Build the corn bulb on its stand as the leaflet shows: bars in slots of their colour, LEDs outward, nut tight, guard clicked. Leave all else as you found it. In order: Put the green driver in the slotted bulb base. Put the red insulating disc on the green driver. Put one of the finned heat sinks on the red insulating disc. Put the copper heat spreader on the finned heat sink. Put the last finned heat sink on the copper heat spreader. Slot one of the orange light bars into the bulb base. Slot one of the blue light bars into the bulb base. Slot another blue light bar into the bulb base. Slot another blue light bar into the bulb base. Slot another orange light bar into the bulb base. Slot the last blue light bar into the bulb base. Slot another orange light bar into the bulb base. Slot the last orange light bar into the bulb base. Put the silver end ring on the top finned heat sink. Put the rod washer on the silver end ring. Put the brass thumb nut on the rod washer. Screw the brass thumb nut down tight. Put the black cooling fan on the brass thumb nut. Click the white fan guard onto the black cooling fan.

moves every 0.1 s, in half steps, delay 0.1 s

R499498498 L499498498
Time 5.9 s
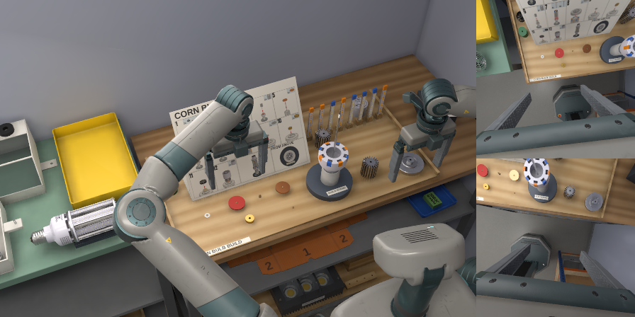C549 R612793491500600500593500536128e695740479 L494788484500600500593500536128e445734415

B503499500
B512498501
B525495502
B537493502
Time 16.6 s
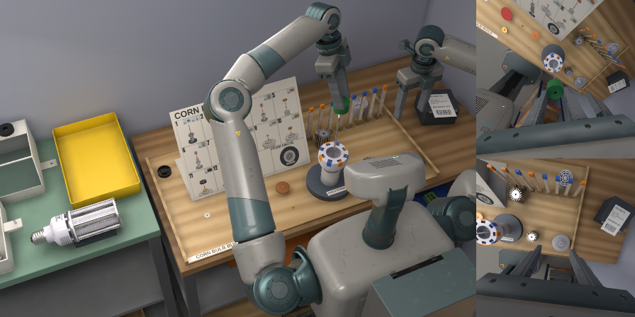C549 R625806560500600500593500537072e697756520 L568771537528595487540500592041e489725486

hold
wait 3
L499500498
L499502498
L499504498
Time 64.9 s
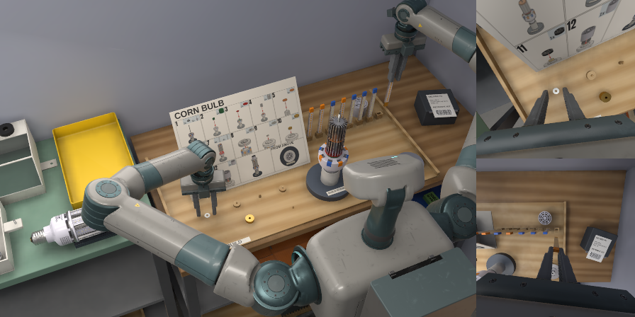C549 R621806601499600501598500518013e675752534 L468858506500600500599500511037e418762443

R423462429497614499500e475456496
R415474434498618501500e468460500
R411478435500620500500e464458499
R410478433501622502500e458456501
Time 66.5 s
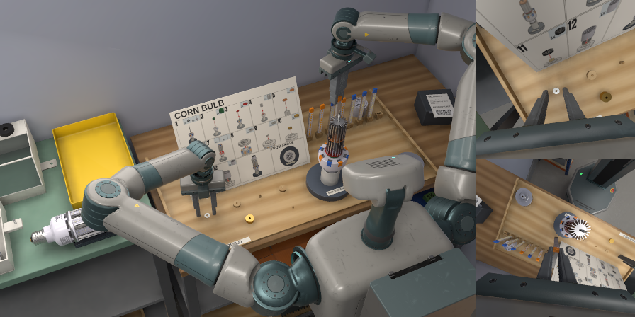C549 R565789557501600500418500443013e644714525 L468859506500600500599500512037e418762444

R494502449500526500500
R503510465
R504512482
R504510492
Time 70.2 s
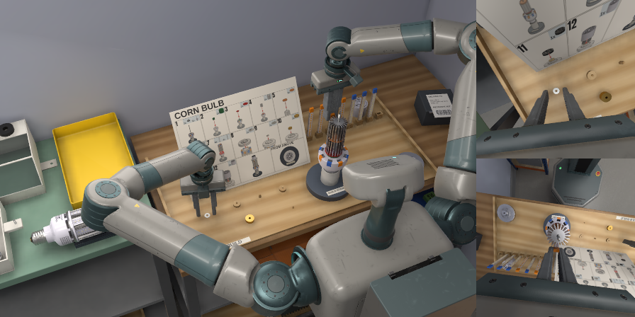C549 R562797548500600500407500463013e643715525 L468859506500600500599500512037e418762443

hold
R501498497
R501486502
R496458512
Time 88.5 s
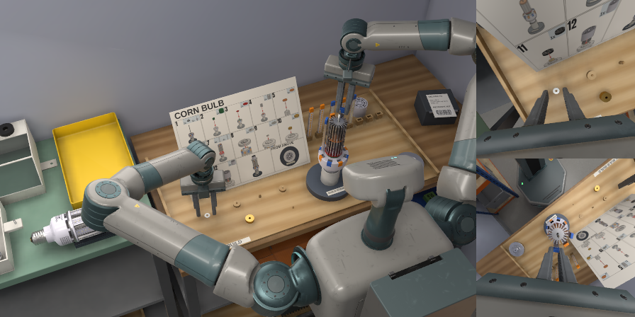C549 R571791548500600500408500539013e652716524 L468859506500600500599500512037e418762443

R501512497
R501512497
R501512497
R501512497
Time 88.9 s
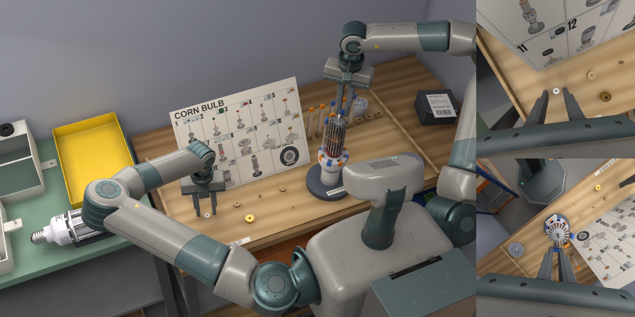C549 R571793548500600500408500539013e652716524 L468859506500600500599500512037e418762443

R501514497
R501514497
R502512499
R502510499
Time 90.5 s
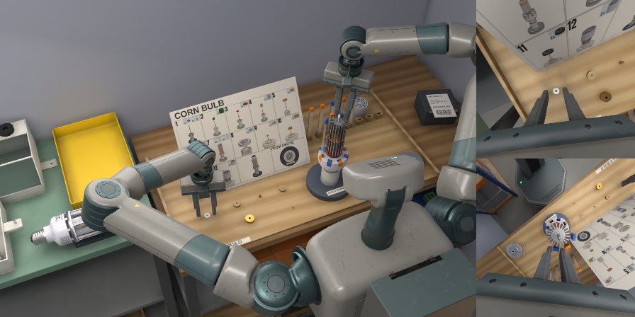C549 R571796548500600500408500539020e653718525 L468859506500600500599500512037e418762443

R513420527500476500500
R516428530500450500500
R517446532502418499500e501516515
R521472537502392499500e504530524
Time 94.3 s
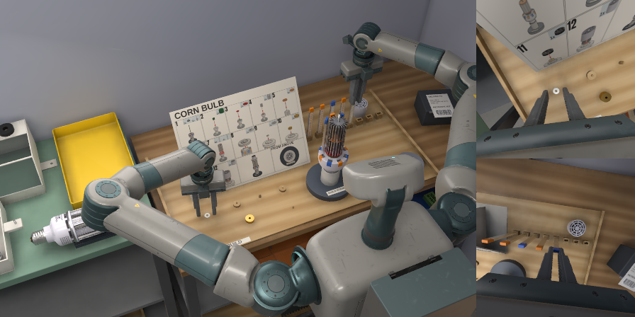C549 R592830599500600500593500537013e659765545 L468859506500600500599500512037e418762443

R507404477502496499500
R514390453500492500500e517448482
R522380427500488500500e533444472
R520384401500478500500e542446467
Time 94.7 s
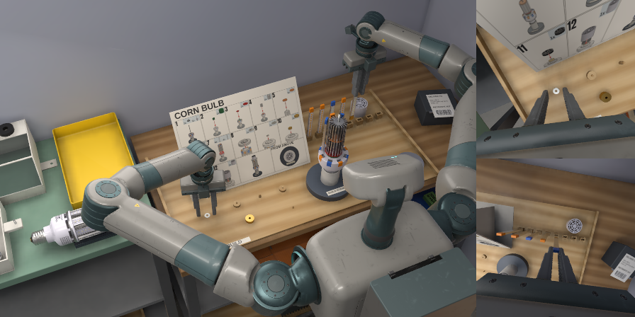C549 R593817596500600501592500539013e660759543 L468859506500600500599500512037e418762443

R511400374499468498500e546456466
R498420355497456499500
R488438344497448499500
R482450337497444499500
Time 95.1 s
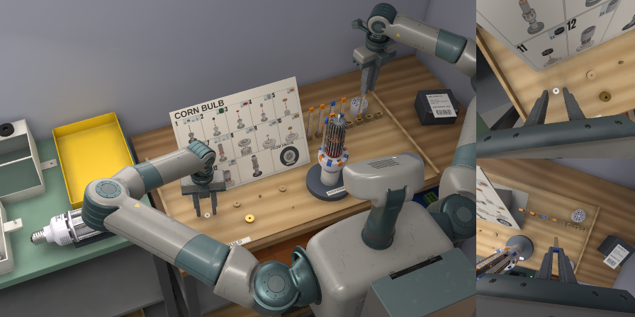C549 R595800578500600502585499552013e668751538 L468858506500600500599500512037e418762443

R479454336497444499500e515474482
R477456337497444499500e504470486
R474458340497444499500e494466489
R462470361497448499500e474466498
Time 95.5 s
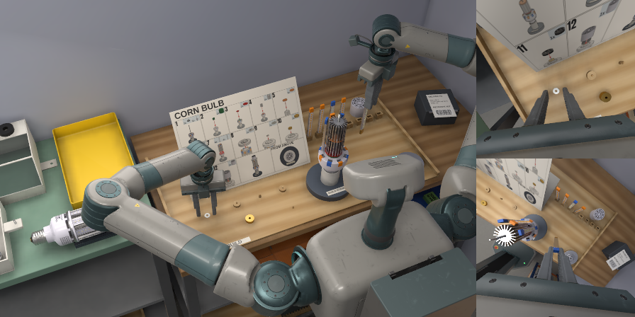C549 R592792553500600502565499576013e672746534 L468858506500600500599500512037e418762444

R442484391496454499500e449470513
R429498431496466499500e434476522
R428504467
R442510490498490501500
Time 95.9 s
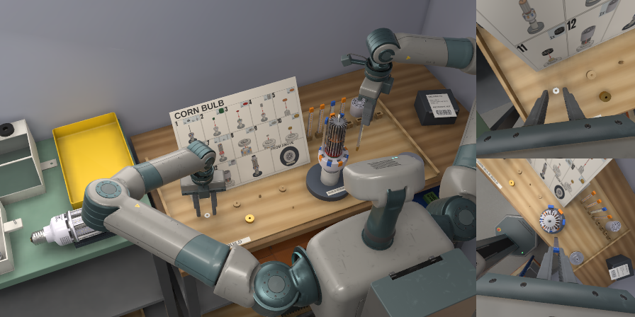C549 R584788533500600501543499590013e666741535 L468858506500600500599500512037e418762444

R466512499
R487512500
R497508499
hold
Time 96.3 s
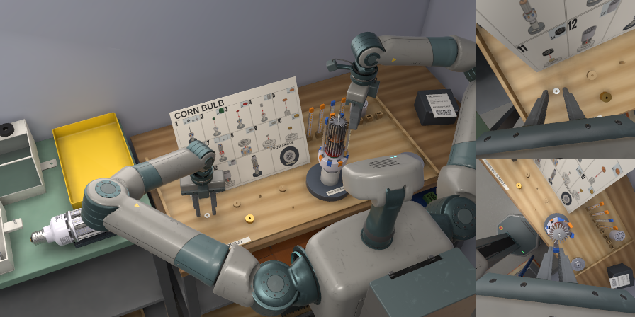C549 R577790533501600500539500592013e660740537 L468859506500600500599500512037e418762444

hold
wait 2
R502500499
hold
R502504499
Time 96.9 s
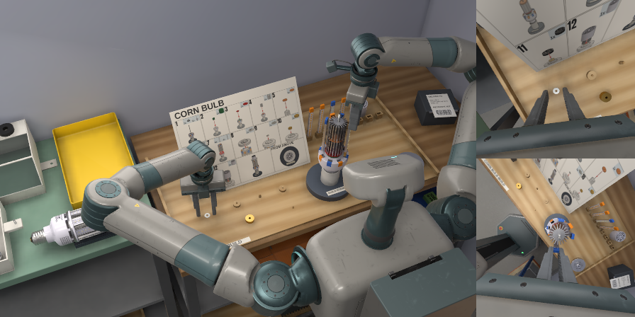C549 R577791533500600500539500592013e660741537 L468859506500600500599500512037e418762444

R500506500
R499510498
R501512497
R501512497
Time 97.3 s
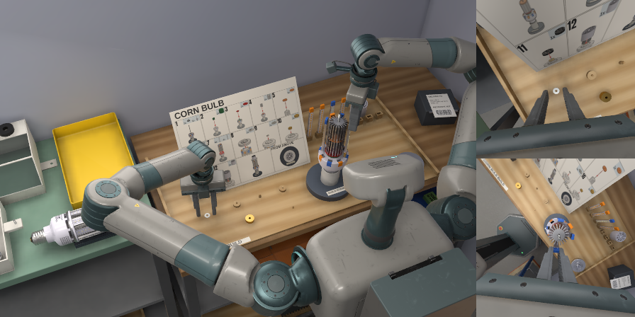C549 R577792533500600500539500592013e660741538 L468859506500600500599500512037e418762444

R502512499
R502512499
R501514497
R501514497
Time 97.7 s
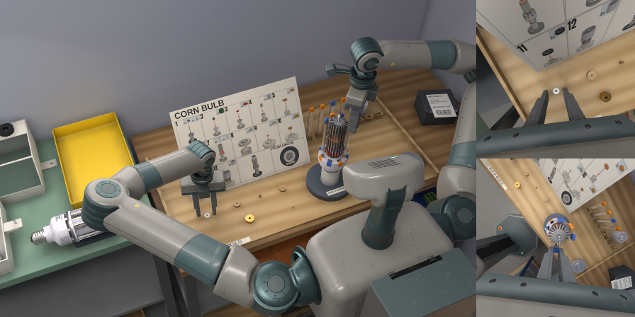C549 R577794533500600500539500592013e660743538 L468859506500600500599500512037e418762444

R501514497
R501510497
R501506497
hold
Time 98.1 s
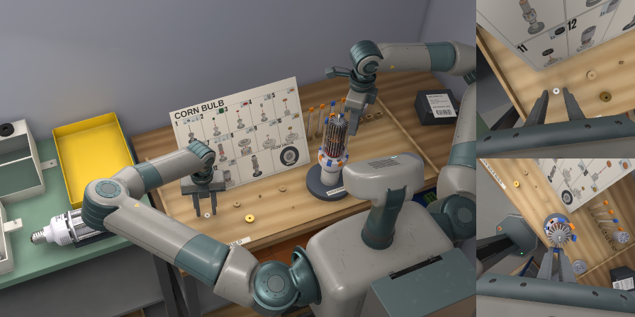C549 R577797533500600500539500592013e660744539 L468859506500600500599500512037e418762444

hold
hold
hold
R500500500500500500510
R500500500500500500507
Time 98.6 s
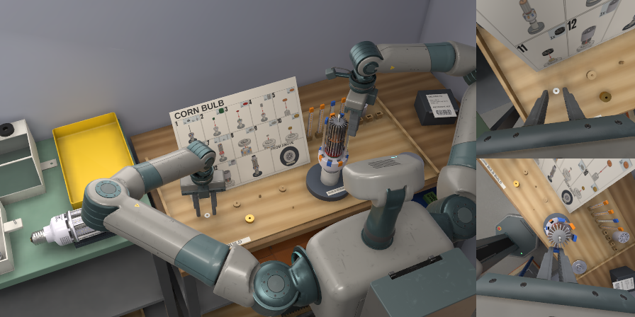C549 R577797533500600500539500592018e660744539 L468859506500600500599500512037e418762444

hold
R501498497
R506484494e504490494
R516458491e510478486
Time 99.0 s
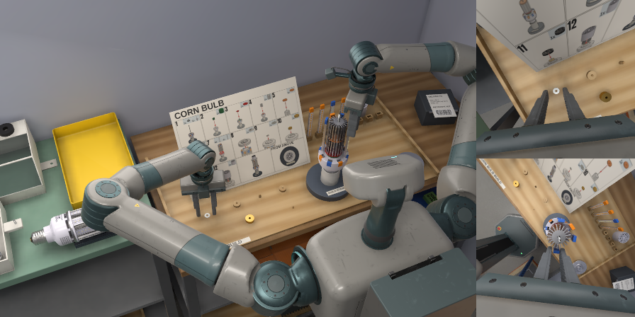C549 R577797533500600500539500592020e660744539 L468859506500600500599500512037e418762444

R528432497
R537420511
R539434542500502500500
R532468578
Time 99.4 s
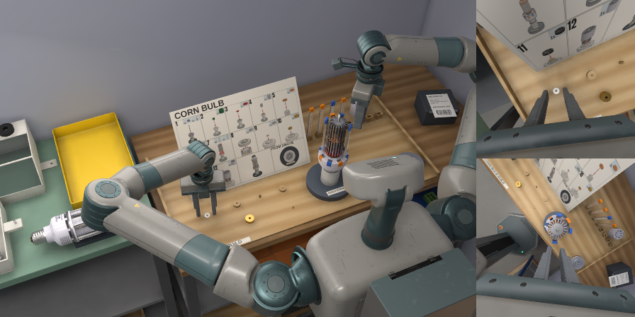C549 R581787533500600500539500592020e663741536 L468858506500600500599500512037e418762444

R523502613500512500500e507524508
R513530635500528500500e494528515
R506542645502544499503
R501548649502552499500
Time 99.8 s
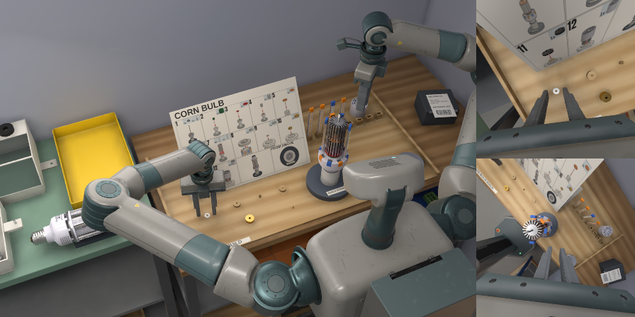C549 R584787551500600499547501588021e665743536 L468859506500600500599500512037e418762444

R498550652504556499503
R496552653502556499500e451526529
R495562649504560499500
R494576639504562501500
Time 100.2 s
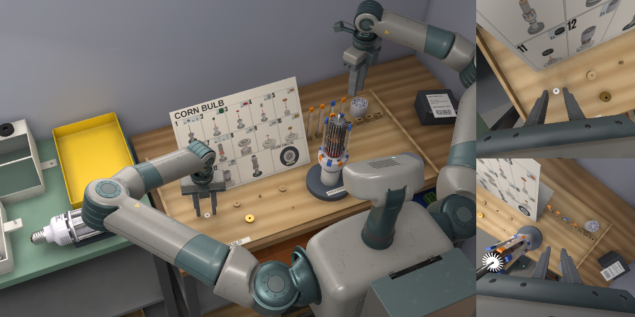C549 R584795576500600499571501570026e660748540 L468858506500600500599500512037e418762443

R494600614504562501500
R496624577504554501500
R497630543502540499500
R499622515502524499500e500554513
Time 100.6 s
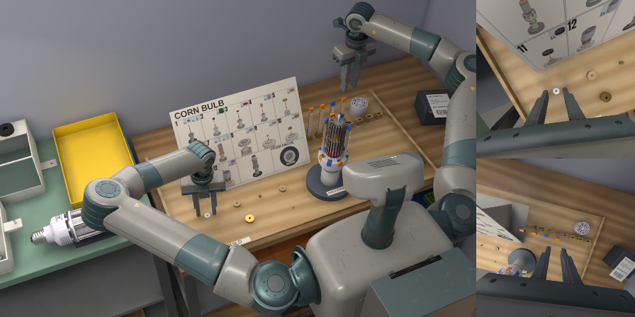C549 R583812594500600499590500544026e652755545 L468859506500600500599500512037e418762444

R499598503
R499572498
R499546498
R499524498
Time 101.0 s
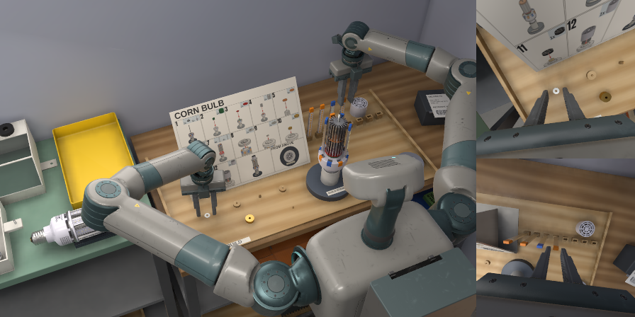C549 R583828595500600500593500537026e653762547 L468858506500600500599500512037e418762443

hold
hold
hold
hold
R501498497500500500482
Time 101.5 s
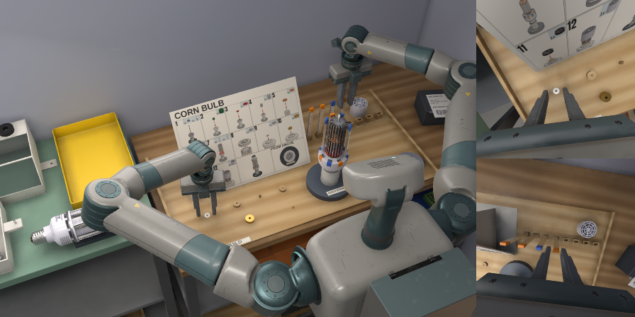C549 R583830595500600500593500537026e653764547 L468858506500600500599500512037e418762443

hold
hold
hold
R501482497
R501454497
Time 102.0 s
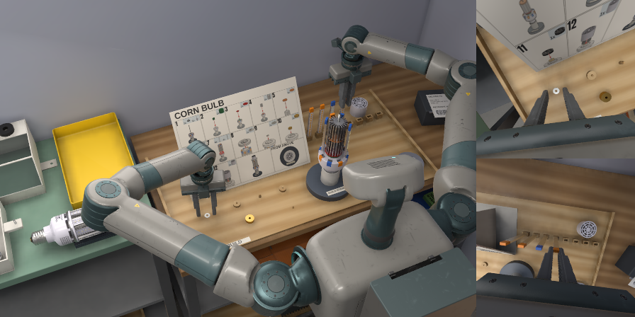C549 R583830595500600500593500537013e653764547 L468859506500600500599500512037e418762443

R501424491500510500504
R505406477500526500500
R511394458500552500500
R519384437500580500500e527436474
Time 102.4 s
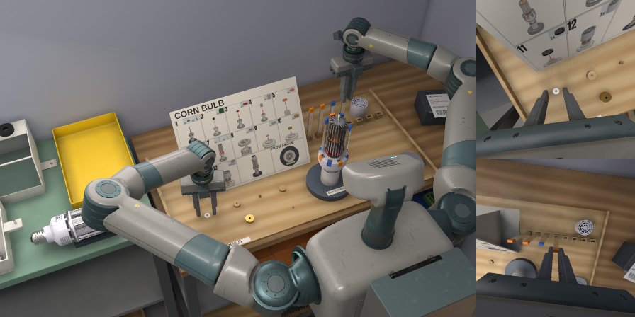C549 R583821594500600500595500532013e653760546 L468859506500600500599500512037e418762443

R518390427500606500500e528436472
R513410426500624500500e528438470
R506440435498634501500e518454477
R501464445498638501500e513462481
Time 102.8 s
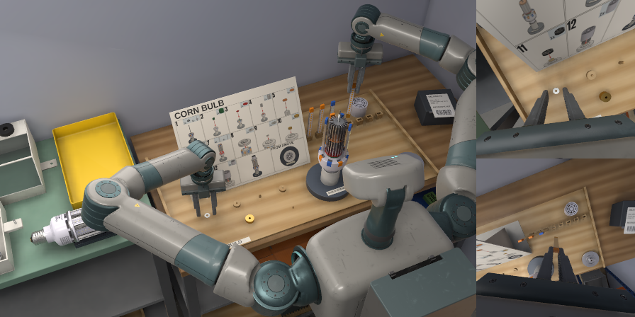C549 R585804584500600501598500481013e659750541 L468858506500600500599500512037e418762443

R496476451498640501500e509466482
R497482453498640501500
R497482453501640502500
R495482453501640502500
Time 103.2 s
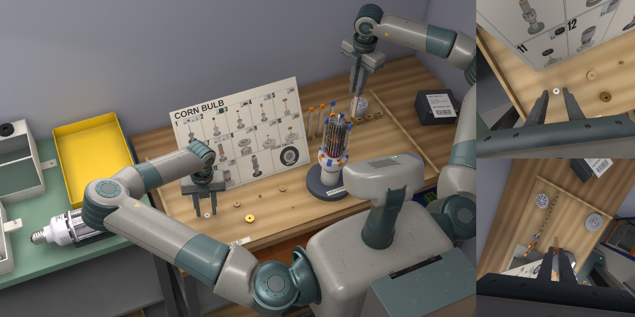C549 R585799575500600500557500418013e661743538 L468859506500600500599500512037e418762444

R495484453501640502500e504464482
R495484453498640501500e501460478
R496482455498640501500e501456477
R495482453498640501500e501458477
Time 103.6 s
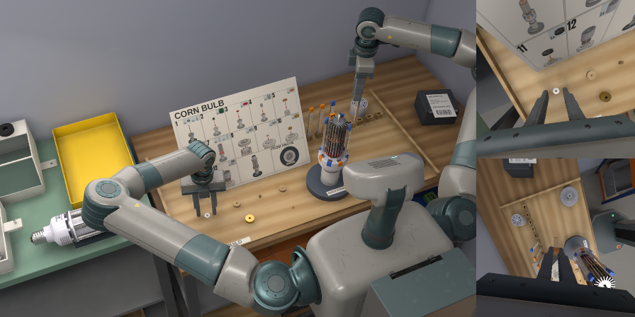C549 R584796568500600501482501402013e663738534 L468858506500600500599500512037e418762444

R497482454500640500500e501458477
R497484453500640500500e500458475
R497484453500640500500e499456471
R495484453500640500500e496452470
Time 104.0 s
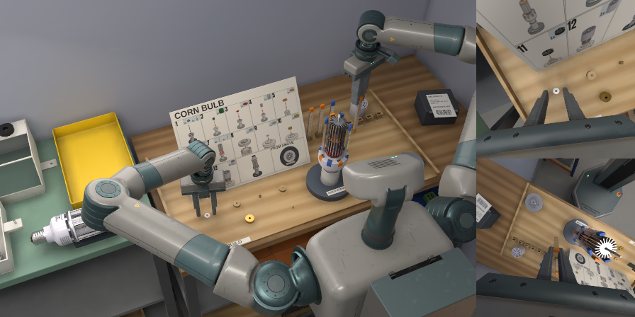C549 R584794561500600501418500443013e664730530 L468858506500600500599500512037e418762444

R495482453500640500500e493450466
R496482455500640500500e492446465
R497482454500640500500e491446461
R497482454500638500500e488442458
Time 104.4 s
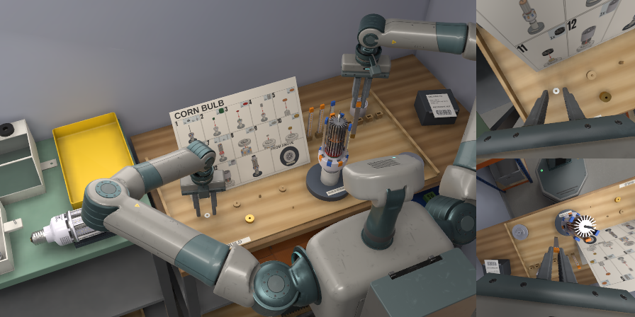C549 R583791554500600501402500518013e663722524 L468859506500600500599500512037e418762444

R496484455500632500500e489458468
R492486456500620500500e491472480
R484492459498592501500e485480488
R471498463500558500500
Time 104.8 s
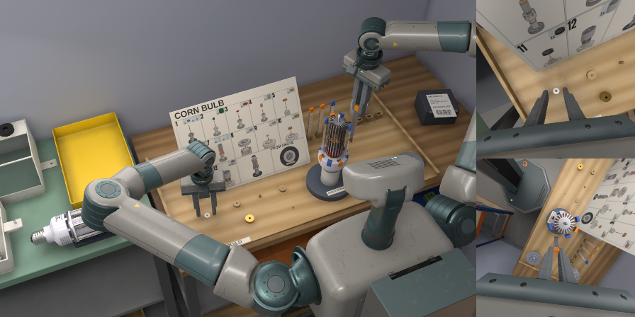C549 R582789547500600501440500580013e662714518 L468859506500600500599500512037e418762444

R466506469498528501500
R474510479
R488512489
hold
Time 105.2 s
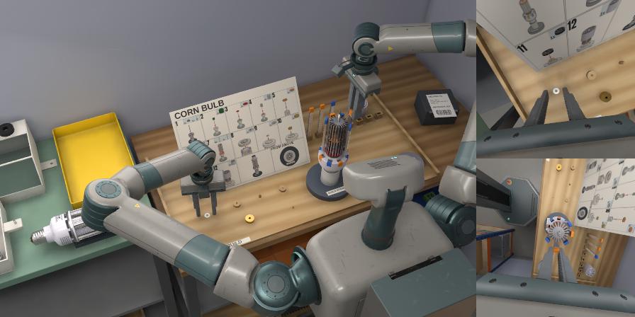C549 R577789542501600500462500593013e658711517 L468859506500600500599500512037e418762444

hold
hold
hold
hold
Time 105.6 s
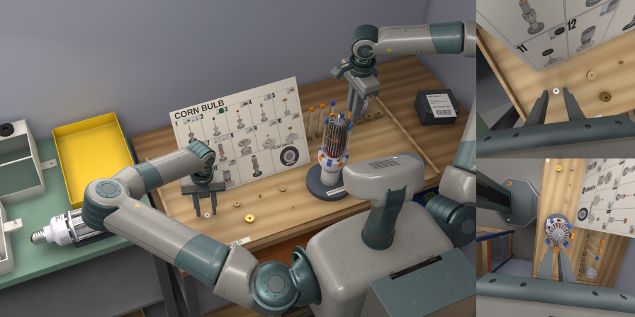C549 R577791541500600500463500593013e658712518 L468858506500600500599500512037e418762444

hold
R500500500
hold
R500504500
R502508499
R502512499
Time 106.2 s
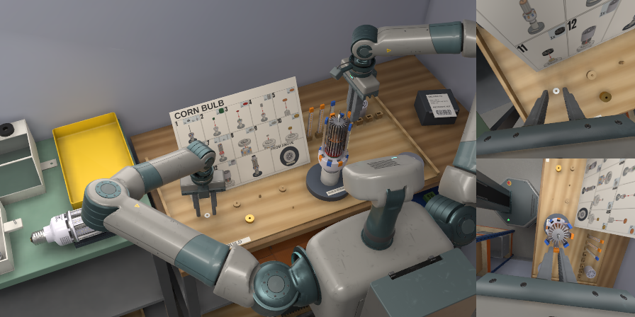C549 R577791542500600500462500593013e658712518 L468859506500600500599500512037e418762443

R501512497
R501512497
R501512497
R501512497
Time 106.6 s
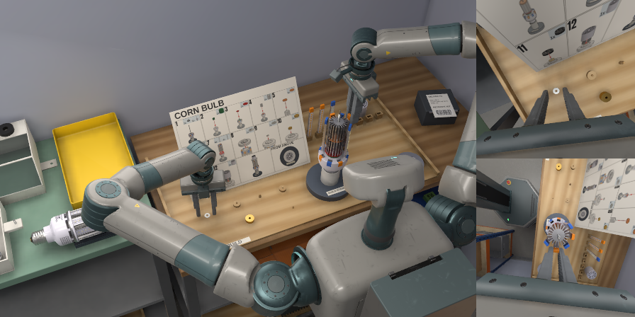C549 R577794542500600500462500593013e658713519 L468859506500600500599500512037e418762443

R501512497
R502512499
R502512499
hold
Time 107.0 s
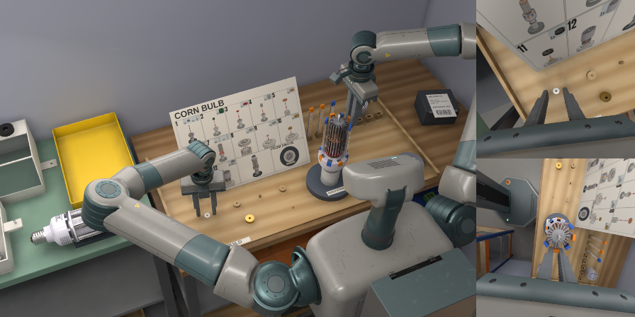C549 R577796542500600500462500593013e658713519 L468859506500600500599500512037e418762444

R501506497
hold
hold
hold
hold
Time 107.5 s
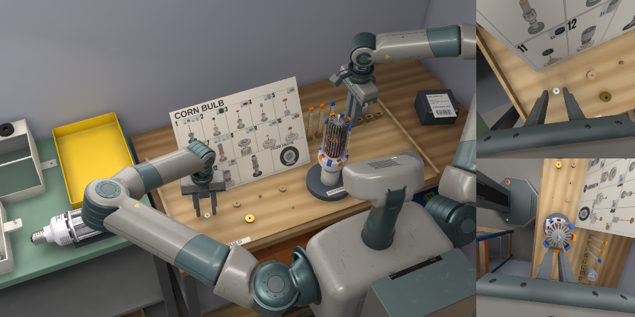C549 R577797542500600500462500593013e658714520 L468858506500600500599500512037e418762444

R499500498500500500510
R499500498500502500507
hold
R502498499
R504492499
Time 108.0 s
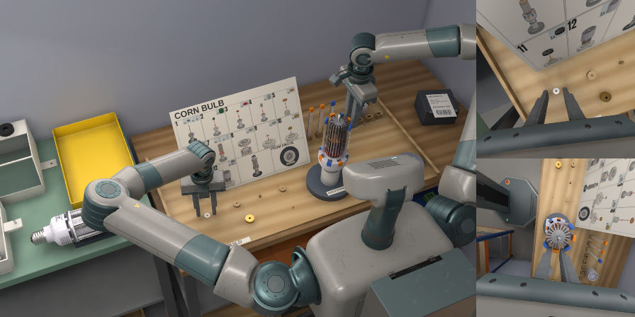C549 R577797542500600500463500593020e658714520 L468859506500600500599500512037e418762444

R513468502
R521444506502496499500
R525432511502482499500
R521438512500464500500
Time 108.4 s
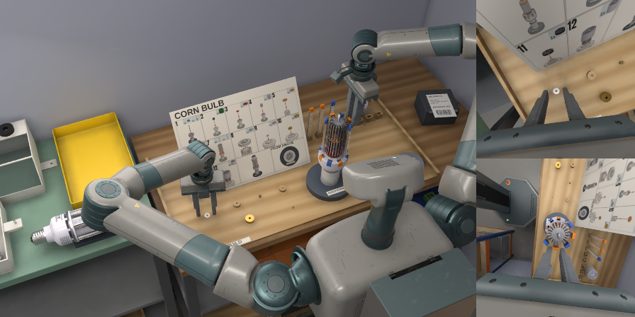C549 R578794542500600500463500593020e659713519 L468859506500600500599500512037e418762444

R513456515500432500500
R506472519500402500500e506530525
R500484525500380500500e499538534
R493492530500370500500e492542540
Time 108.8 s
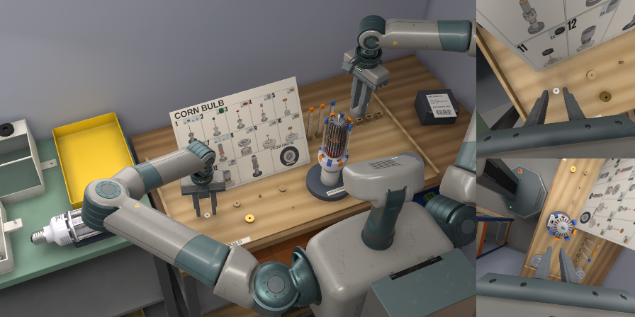C549 R581785545500600500436500577020e662715519 L468858506500600500599500512037e418762443

R489504535500366500500e486548547
R486512540500364500500e480550549
R484520547502364499500e478552549
R484526552502364499500e476554548
